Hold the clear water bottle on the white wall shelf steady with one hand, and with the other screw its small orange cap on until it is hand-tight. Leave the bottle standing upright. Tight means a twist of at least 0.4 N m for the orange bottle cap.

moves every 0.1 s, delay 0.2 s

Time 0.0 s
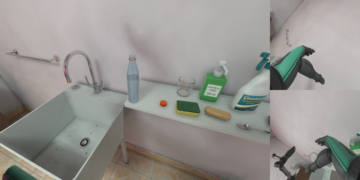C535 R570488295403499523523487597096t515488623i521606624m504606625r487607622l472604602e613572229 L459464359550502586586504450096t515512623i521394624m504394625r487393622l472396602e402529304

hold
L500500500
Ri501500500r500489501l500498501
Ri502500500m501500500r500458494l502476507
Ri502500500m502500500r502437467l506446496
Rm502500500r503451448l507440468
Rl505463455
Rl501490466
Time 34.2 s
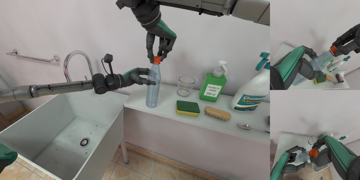C535 R520538354500600502580499560025t516527624i524567625m506567626r490543556l478542551e554505274 L518561357597516481480501402047t516490624i524428625m507427625r490457556l478458551e396543298

Rt500498500i500502500m500502500
Rt500497500i500502500m500502500
Rt500496500i500503500m500504500
Ri499503500
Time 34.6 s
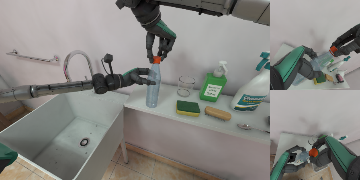C535 R519538354500600502580499560029t516525624i525569626m507570626r490542556l478542551e554505274 L518561357597516481480501402047t516490624i524428625m507427625r490457556l478458551e396543298

Rt500499500
hold
R501500500500498500500t500498500i500502500m500502500r500499502l500499503
R501500501500483500500t499497500r500499506 L500503500
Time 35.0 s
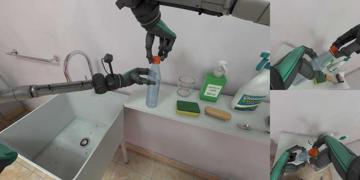C535 R519538354500600502580499561036t516522624i524573626m507573626r490542556l478542551e554505274 L518561357597516481481501402047t516489624i524428625m507427625r490457556l478458551e396543298

R501499501500466500500m500501499r500499505l501498506 L501504500
R502499501500457500500l500499503e547506494 L501504499
R502499500500455499500r500500502l500500503 L502504499
R501500500501455499500r500500502l500500502
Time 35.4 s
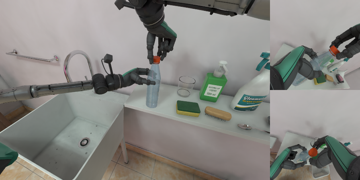C535 R520538354500600502569499572040t516520624i524575626m507575626r490541560l478541554e563505273 L518561357597516481481501402047t517489624i524428625m507427625r490457556l478458551e397544298

R500500501501458500500r500500502
R500500501500473500500r500500502 Lt499469494
Rr500500502l501500501
Rr500500502
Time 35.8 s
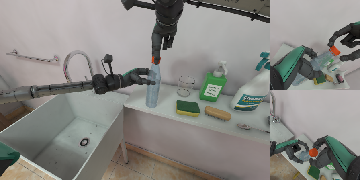C535 R519538354500600502512498599041t515519624i524575626m507575625r490540563l478540558e578510271 L518561357597516481481501402047t517489624i524428625m507427625r490457556l478458551e396544298

R501500501500500501500
R501500501l500499501
hold
Rt500502500i500497499m500498500
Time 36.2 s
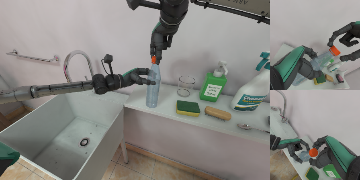C535 R519538354500600502496498600041t515519624i524575626m507575625r490540565l479540559e580511271 L518561357597516481481501402047t517489624i524428625m507427625r490457556l478458551e396544298

R501500502t500504500
R501500503t500512498i499493499m499495499r500500498l500500498
R501500503t500503500i500497500m500496500r500500501l501500500
Rt500502501i500497501m500496501r500500501
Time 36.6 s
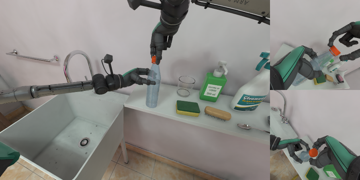C535 R520538355499600502495498600037t515521624i524573625m507573625r490540566l479539560e580511271 L518561357597516481481501402047t517489624i524428625m507427625r490457556l478458551e396544298

Rt500496501i500502501m500497501l500500501
Rm500495500 Lt498469494
Rm500494500
Rm500495500
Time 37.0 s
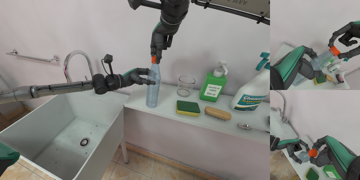C535 R520538355499600502496498600030t515524625i524569626m506568626r490540566l479539560e579511271 L518561357597516481481501402047t517489624i524428625m507427625r490457556l478458551e396544298

Rt500512498i500494499m500496498r500500499l500500499
Rt502527492i499486496m499489494r500500497l501500498
Rt503530490i499485496m499487494l501500497
Rt502523493i499490497m500488495r500500497
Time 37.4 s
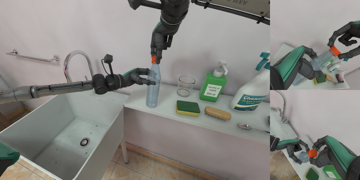C535 R520538355499600502496498600029t515523624i523570626m506564626r490540566l478539560e579511271 L518561357597516481480501402047t517489624i524428625m507427625r490457556l478458551e396544298

Rt502526491i498488497m500486494r500500497l501500497
Rr500500497
Rr500500497l500501498
Rr500500497l500500498
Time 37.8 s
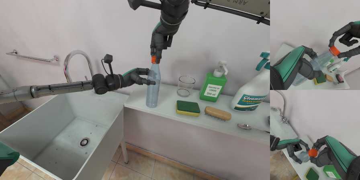C535 R520538355499600502495498600024t515526624i524566625m506565625r490540562l479539556e579511271 L518561357597516481481501402047t517489624i524428625m507427625r490457556l478458551e396544298

R501500501500501500500
R501500501500505500500r500501498l500501498 Lt497470494m499515495
R500499500500510500500
R500500500500512500500
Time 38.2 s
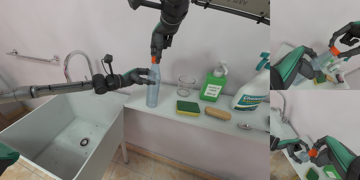C535 R520538355499600502496498600024t515526624i523566625m506565625r491540559l479539553e579511271 L518561357597516481481501402047t517489624i524428625m507427625r490457556l478458551e396544298

R499500500500512500500t504528490i498487496m499485494r499501499l500501499
R500500500500512500500t506532487i498486495m499483492
R500500500500512500500t507536485i498484494m499481491r500501499l500501499
R501500501500511500500t508537483i498483494m499480490r500501499
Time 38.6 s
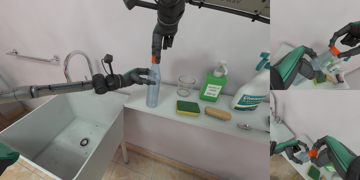C535 R520538355499600502511498599024t513526624i523566625m506565625r490541557l479541552e577509271 L518561357597516481481501402047t516489624i524428625m507427625r490457556l478458551e396544298

R500500501500510500500 L500504500
R500500500499507500500t510537483r500501499
R500499500500505500500
R501499500500504500500
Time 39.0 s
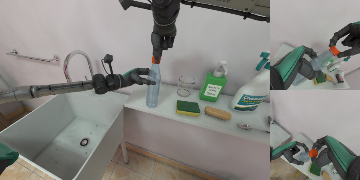C535 R520538355499600502526498596022t511528623i525565625m504564625r490542556l478542551e574508271 L518561357597516481480501402047t516489624i524428625m507427625r490457556l478458551e396544298

R501499501500503500500t512536484i496483494
R501499501500503500500
R501499501500504500500
R500500500500504500500
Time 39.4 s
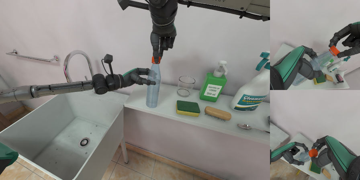C535 R520538355500600502531498595022t511528623i525565625m503564625r490543556l478542551e572507272 L518561357597516481480501402047t516489624i524428625m507427625r490457556l478458551e396544298

R500500500500504500500
R500500500499503500500t513537483i497482493m502481491
R501500501499504500500
R500500501500504500500
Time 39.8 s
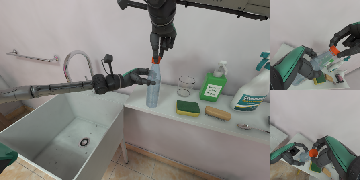C535 R520538355500600502535498593022t511528623i524566625m503564625r490543556l478542551e571507272 L518561357597516481480501402047t516489624i524427625m507426626r490457556l478458551e396544298

R500500500500504501500
R500500500500503501500
R500500500500503500500t514537483i496481493
R499500500500504500500
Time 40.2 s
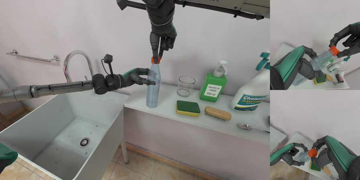C535 R520538355500600502540498592022t512528623i524566625m506564625r490543556l478542551e570507272 L518561357597516481480501402047t516489624i524427625m507426626r490457556l478458551e396544298

hold
R499500501500504500500
R500500501500504500500
R500500501500504501500
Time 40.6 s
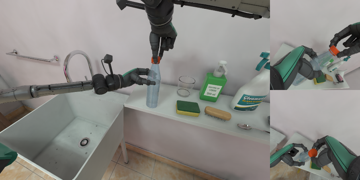C535 R520538355500600502543498590023t512527623i524566625m506564625r490543556l478542551e569506272 L518561357597516480480501402047t516489624i524427625m507426626r490457556l478458551e396543298

R499500500499503501500t515537483
R499500500499504500500
R499500500500504500500
R499500501500504500500t516538482
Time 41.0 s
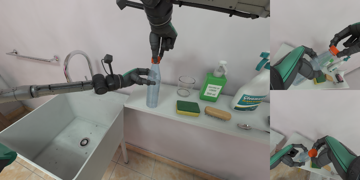C535 R520538355499600502547499588023t512527623i524566625m506564625r490543556l478542551e568506272 L518561357597516480480501402047t516488624i524427625m507426626r490457556l478458551e396543298

R499500501500503501500
R500500500500499500500 L500499500500500500500
hold
R501500500500500500500 Li498515497m498517494
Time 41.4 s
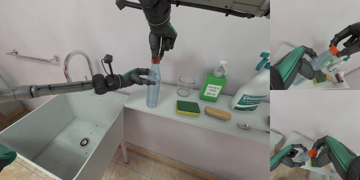C535 R520538355500600502550499586023t512527623i524566625m507564625r490543556l478542551e567506273 L518561357597516480480501402047t516488624i524427625m507426626r490457556l478458551e396543298

R500500501t516538482
hold
R499500501500503500500 L500501501
R499500500500510501500
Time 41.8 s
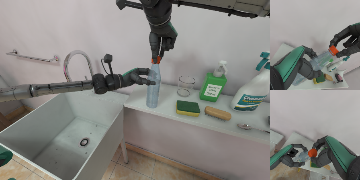C535 R520538355500600502549498587023t513527624i524566625m507564625r490543556l478542551e568506272 L518561357597515480479501402047t515488624i524427626m506426626r490457556l478458551e396542298

R499500500500515501500
R499500501500511500500t517538481i497480492
R499500501500505500500
hold
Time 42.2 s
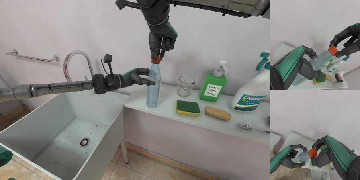C535 R520538355500600502558499582023t513527624i524566625m507564625r490543556l478542551e564506273 L518561357597515480479501402047t515488624i524427626m506426626r490457556l478458551e396542299

hold
R501500500500500500500
hold
hold
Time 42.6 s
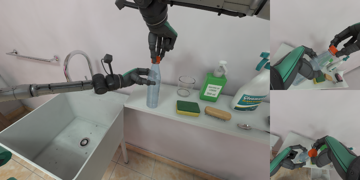C535 R520538355500600502560498580023t513527623i524565625m507564625r490543556l478542551e563506273 L518561357597515480479501402047t515488624i524427626m506425626r490457556l478458551e396542299

hold
Rt514532487i497484494m498485493
Rt506513497i498494498m499494498
Rt500499500i500501500m501500500
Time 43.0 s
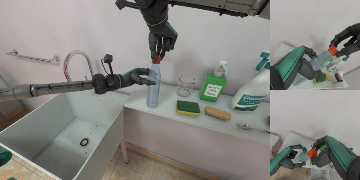C535 R520538355500600502559498581023t513527623i524566625m507564625r490543556l478542551e564506273 L518561356597515480479501402047t515488624i524427626m506425626r490457556l478458551e396542299

Rt501499500i500501500m501501500
Rt502499500i500502500m501502500
Rt502499500i500502500m500502500
Rt502495500i500505500m500505500r500500501l500500501
